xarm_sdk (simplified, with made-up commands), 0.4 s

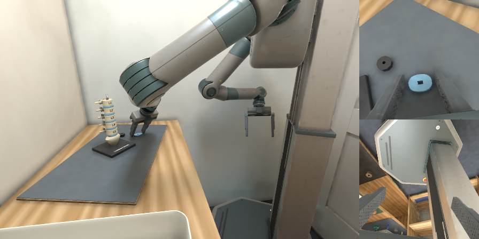R 45 -220 767, -10 52 -85, -99 0 12, 128. L 663 111 827, 55 -25 -80, -42 -91 0, 60. Base. Camera 111 863 1192, 36 -88 -31, -93 -37 -2
right.set_servo_cartesian([44.7, -220.4, 766.5, 172.2, 30.9, -94.2])
right.set_gripper_position(850)
left.set_servo_cartesian([663.2, 111.1, 827.4, -179.9, -37.0, -25.1])
left.set_gripper_position(397)
base.move(0.0, 0.0, 0.0)

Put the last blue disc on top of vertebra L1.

right.set_servo_cartesian([44.8, -220.2, 766.6, 172.2, 30.9, -94.2])
left.set_servo_cartesian([663.8, 111.4, 827.1, -179.9, -37.0, -25.1])
left.set_gripper_position(237)
